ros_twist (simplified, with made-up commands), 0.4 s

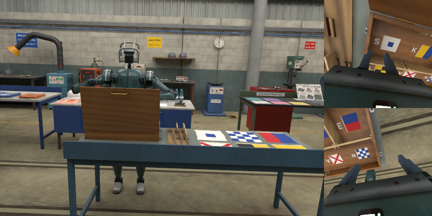R 367 -289 230, -1 0 -100, 0 -100 0, 110. L 514 279 135, 0 -1 -100, -1 -100 1, 36. Base. Camera 2500 333 663, -98 0 -20, 0 100 3

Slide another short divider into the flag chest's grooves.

right_twist: {linear: {x: 0.000, y: 0.000, z: 0.000}, angular: {x: 0.00, y: 0.00, z: 0.00}}
right_gripper: {position: 0.110}
left_twist: {linear: {x: 0.018, y: 0.204, z: -0.006}, angular: {x: 0.00, y: 0.00, z: 0.00}}
left_gripper: {position: 0.036}
cmd_vel: {linear: {x: 0.000, y: 0.000}, angular: {z: 0.000}}
